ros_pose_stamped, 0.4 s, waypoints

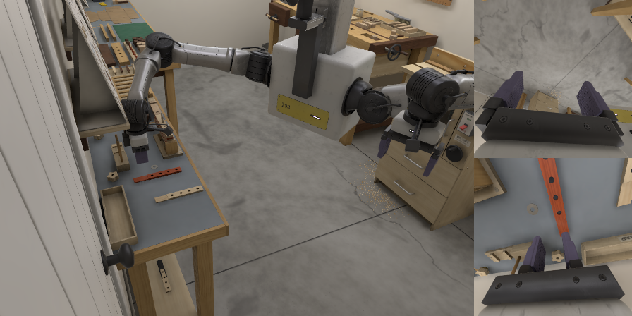R 547 -332 84, -1 0 -100, 50 86 0, 32. L 323 410 316, 0 0 -100, 0 -100 0, 94. Base. Camera 1080 531 784, -62 -52 -59, -65 76 2
right_pose: {position: {x: 0.5474, y: -0.3319, z: 0.0841}, orientation: {x: -0.261, y: -0.965, z: 0.002, w: 0.002}}
right_gripper: {position: 0.0319}
left_pose: {position: {x: 0.3227, y: 0.4105, z: 0.3164}, orientation: {x: -1.000, y: -0.001, z: 0.000, w: 0.001}}
left_gripper: {position: 0.0940}
base: {forward: 0.0000, left: 0.0000, turn_left: 0.000}

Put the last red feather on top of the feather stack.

right_pose: {position: {x: 0.5700, y: -0.3208, z: 0.0648}, orientation: {x: -0.218, y: -0.976, z: 0.001, w: -0.001}}
left_pose: {position: {x: 0.3223, y: 0.4102, z: 0.3162}, orientation: {x: -1.000, y: -0.001, z: 0.000, w: 0.000}}
base: {forward: 0.0001, left: -0.0001, turn_left: 0.000}
